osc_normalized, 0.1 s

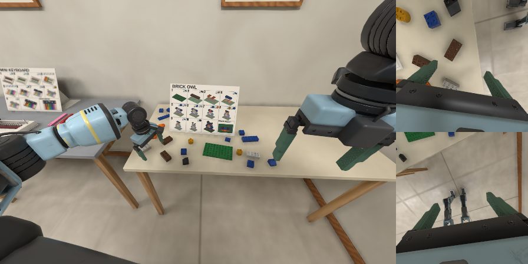R 397 -171 359, 0 0 -100, 0 -100 0, 110. L 573 309 96, 7 -9 -99, -95 30 -9, 110. Base. Camera 193 16 569, 74 15 -65, 19 -98 0

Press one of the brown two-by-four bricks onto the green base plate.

[0.000, 0.000, 0.000, 0.000, 0.000, 0.000, -1.00, 0.010, -0.026, 0.013, 0.026, 0.012, -0.091, -1.00, 0.000, 0.000, 0.000]
